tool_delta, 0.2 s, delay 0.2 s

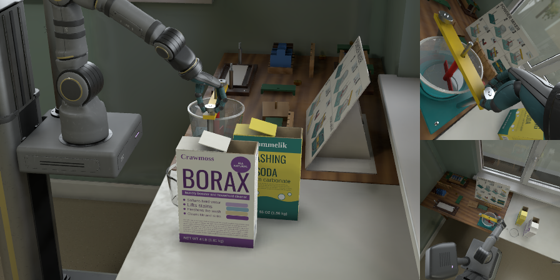R -10 648 1594, -2 100 0, 98 2 21, 21, tips 11 23 104, 17 57 106, 3 57 105. Base. Camera 821, -1 42 91, 100 1 0

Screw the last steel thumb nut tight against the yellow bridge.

R500501498498501597485t504520494i499485496m500493498 B500500500
